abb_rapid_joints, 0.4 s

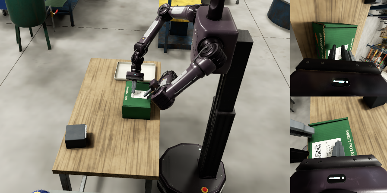R joints 68 46 -112 89 -19 17 -133, 462 -75 128, 6 70 -71, 100 -9 0, 0. L joints 50 22 -109 108 -11 -85 29, 372 -17 141, 66 0 -75, 75 0 66, 16. Torso joints 903. Base. Camera 354 1398 1332, 2 -76 -65, -100 -5 3
T_ROB_R: MoveAbsJ [68.2,45.8,-112.0,89.4,-19.2,16.7,-132.7], vmax, fine, tool0;
T_ROB_R: g_MoveTo 0.0;
T_ROB_L: MoveAbsJ [50.2,21.9,-108.9,108.4,-11.3,-84.8,28.7], vmax, fine, tool0;
T_ROB_L: g_MoveTo 16.2;
Set_torso [903.2];
Set_base [0.0,0.0,0.0];

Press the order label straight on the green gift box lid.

T_ROB_R: MoveAbsJ [67.7,42.0,-111.2,86.3,-19.4,16.5,-131.6], vmax, fine, tool0;
T_ROB_R: g_MoveTo 0.3;
T_ROB_L: MoveAbsJ [47.2,26.6,-102.0,104.6,-13.9,-76.4,24.1], vmax, fine, tool0;
Set_base [-0.2,-0.2,0.0];
